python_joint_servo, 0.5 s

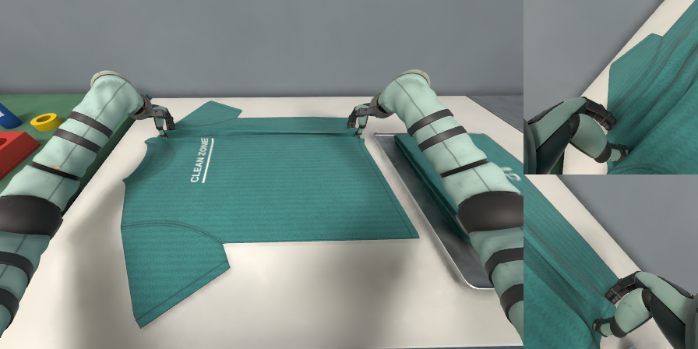R joints 78 49 -25 64 73 -88 43, 756 -309 14, 0 0 -100, 100 1 0, 35, tips 13 14 105, 18 63 106, 4 62 105. L joints 77 50 -25 67 73 -89 46, 749 308 14, 0 0 -100, -100 0 0, 36, tips 12 -14 105, 18 -63 106, 3 -61 105. Torso joints 93. Base. Head 0 30. Camera 264 0 377, 64 0 -77, 0 -100 0
right.servo_j([1.358, 0.852, -0.436, 1.125, 1.272, -1.528, 0.754])
right.gripper.move(0.035)
right.move_thumb(0.013, 0.014, 0.105)
right.move_index(0.018, 0.063, 0.106)
right.move_middle(0.004, 0.062, 0.105)
left.servo_j([1.336, 0.865, -0.432, 1.176, 1.276, -1.552, 0.795])
left.gripper.move(0.036)
left.move_thumb(0.012, -0.014, 0.105)
left.move_index(0.018, -0.063, 0.106)
left.move_middle(0.003, -0.061, 0.105)
torso.move(0.093)
base.move(0.000, 0.000, 0.000)
head.move(-0.002, 0.524)

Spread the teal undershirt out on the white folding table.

right.servo_j([1.356, 0.852, -0.436, 1.126, 1.273, -1.529, 0.755])
right.gripper.move(0.000)
right.move_thumb(0.016, 0.049, 0.093)
right.move_index(0.017, 0.039, 0.099)
right.move_middle(0.004, 0.049, 0.102)
left.servo_j([1.334, 0.865, -0.432, 1.179, 1.275, -1.552, 0.796])
left.gripper.move(0.000)
left.move_thumb(0.016, -0.047, 0.095)
left.move_index(0.017, -0.041, 0.099)
left.move_middle(0.003, -0.049, 0.101)
